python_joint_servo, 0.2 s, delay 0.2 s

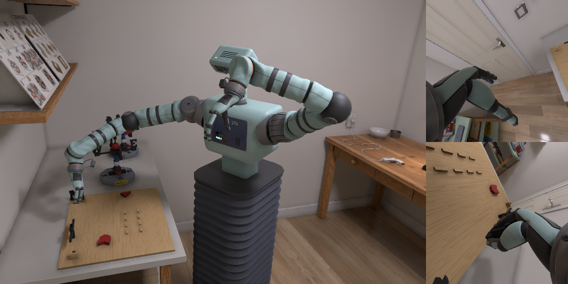R joints 49 66 -56 60 136 -61 -68, 552 -425 85, 17 -10 -98, 41 91 -3, 11, tips 13 26 104, 18 49 106, 3 50 105. L joints 117 81 -69 116 130 -109 98, 423 200 501, 0 0 -100, -100 0 0, 81, tips 13 10 103, 18 -89 104, 3 -90 105. Torso joints 298. Base. Camera 1158 757 807, -74 -58 -34, -63 78 4
right.servo_j([0.862, 1.154, -0.977, 1.043, 2.376, -1.072, -1.186])
right.gripper.move(0.011)
right.move_thumb(0.013, 0.026, 0.104)
right.move_index(0.018, 0.049, 0.106)
right.move_middle(0.003, 0.050, 0.105)
left.servo_j([2.041, 1.414, -1.205, 2.024, 2.269, -1.894, 1.704])
left.gripper.move(0.081)
left.move_thumb(0.013, 0.010, 0.103)
left.move_index(0.018, -0.089, 0.104)
left.move_middle(0.003, -0.090, 0.105)
torso.move(0.298)
base.move(0.000, 0.000, 0.000)

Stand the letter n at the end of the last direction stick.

right.servo_j([0.948, 1.430, -1.060, 1.311, 2.297, -1.027, -0.758])
right.gripper.move(0.000)
right.move_thumb(0.015, 0.043, 0.099)
right.move_index(0.017, 0.038, 0.101)
right.move_middle(0.004, 0.045, 0.103)
left.servo_j([2.038, 1.413, -1.205, 2.024, 2.266, -1.892, 1.703])
